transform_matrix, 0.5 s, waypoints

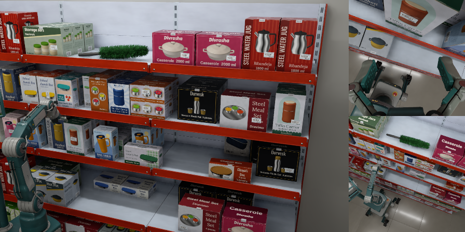R 414 107 1329, 62 15 -77, 45 -87 20, 70. Base. Camera -1153 -1469 2112, 85 42 -33, 44 -90 0
matrix: 0.635 0.454 0.625 0.414 0.473 -0.868 0.150 0.107 0.611 0.200 -0.766 1.329; gripper: 0.070
base: 0.000 0.000 0.000

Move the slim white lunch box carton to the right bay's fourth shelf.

matrix: 0.467 0.144 0.873 0.476 0.066 -0.990 0.128 0.032 0.882 -0.002 -0.471 1.500
